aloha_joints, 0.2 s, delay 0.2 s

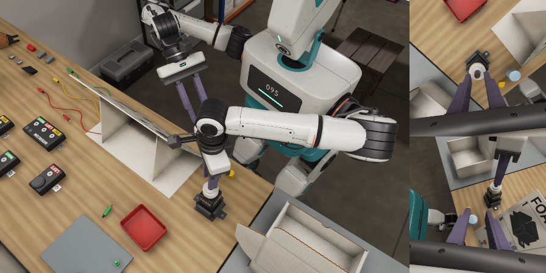R joints 110 55 -74 115 127 -74 -5, 368 -71 243, 8 64 -76, 97 -24 -10, 34. L joints 135 16 -118 83 -46 85 -148, 460 78 180, 0 0 -100, -38 -93 0, 28. Torso joints 216. Base. Camera 733 377 919, -39 -45 -80, -76 65 0
[2.355, 0.287, -2.064, 1.451, -0.803, 1.492, -2.589, 0.22, 1.928, 0.951, -1.290, 2.015, 2.211, -1.295, -0.092, 0.26, 0.216, 0.000, 0.000, 0.000]

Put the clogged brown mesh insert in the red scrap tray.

[2.334, 0.302, -2.073, 1.496, -0.829, 1.450, -2.570, 0.22, 1.928, 0.951, -1.290, 2.015, 2.210, -1.295, -0.091, 0.26, 0.216, 0.000, 0.000, 0.000]
